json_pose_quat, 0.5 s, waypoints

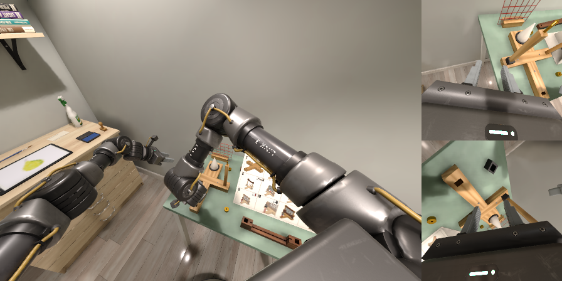R 515 -102 919, 59 -11 -80, 72 52 46, 52. L 727 -32 948, 24 -67 -70, -94 -33 0, 43. Base. Head -23 39. Camera 129 -34 1522, 71 -30 -63, -39 -92 0
{"right": {"position": [0.515, -0.102, 0.919], "rotation": [0.296, 0.478, 0.820, 0.108], "gripper": 0.052}, "left": {"position": [0.727, -0.032, 0.948], "rotation": [0.225, 0.754, -0.531, 0.315], "gripper": 0.043}, "base": [0.000, 0.000, 0.000], "head": [-0.398, 0.683]}

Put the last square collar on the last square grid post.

{"right": {"position": [0.524, -0.079, 0.897], "rotation": [0.322, 0.220, 0.921, 0.010]}, "left": {"position": [0.727, -0.031, 0.949]}, "base": [0.000, 0.000, 0.001]}
